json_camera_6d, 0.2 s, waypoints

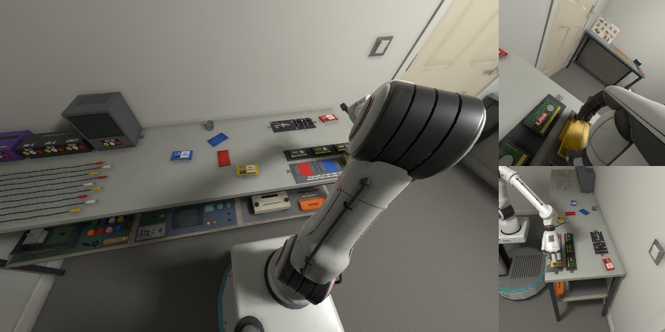R 501 -56 789, -3 62 79, 98 -14 14, 71, tips 21 19 177, 33 105 177, 9 117 178, -14 60 80, -31 60 72. Base. Camera 636, 0 -63 -78
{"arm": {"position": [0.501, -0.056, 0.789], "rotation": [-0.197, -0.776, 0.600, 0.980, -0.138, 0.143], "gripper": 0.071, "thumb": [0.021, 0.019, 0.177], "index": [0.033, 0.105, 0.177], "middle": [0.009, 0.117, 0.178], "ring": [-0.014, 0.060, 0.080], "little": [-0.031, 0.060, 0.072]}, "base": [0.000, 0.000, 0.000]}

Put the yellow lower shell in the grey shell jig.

{"arm": {"position": [0.512, -0.049, 0.796], "rotation": [-0.158, -0.773, 0.615, 0.987, -0.116, 0.107], "gripper": 0.056, "thumb": [0.022, 0.031, 0.175], "index": [0.033, 0.105, 0.177], "middle": [0.009, 0.107, 0.176], "ring": [-0.015, 0.061, 0.079], "little": [-0.031, 0.060, 0.072]}, "base": [0.000, 0.000, 0.000]}
